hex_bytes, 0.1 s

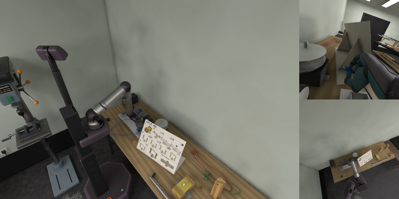R -66 1129 1093, 54 83 -15, 35 -39 -85, 1, tips 18 35 105, 19 56 107, 6 45 63, -10 43 56, -22 42 51. Base. Camera 1229, -2 57 82, 100 3 0

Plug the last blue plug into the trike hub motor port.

8547F08E284F7557B6FFF800800800800800800800800800800800800800800800800800800
